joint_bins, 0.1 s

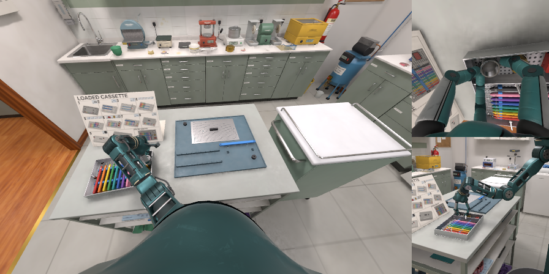R joints -48 37 76 -41 -91 -112, 498 353 35, 13 8 -99, -89 44 -8, 28, tips 0 -9 153, 43 25 153, -7 4 152. Torso joints 664. Base. Camera 106 3 693, 63 2 -78, 3 -100 0

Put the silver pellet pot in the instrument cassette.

128 129 130 128 125 126 45 128 128 128 128 128 128 128 128 128 128 128 128 128
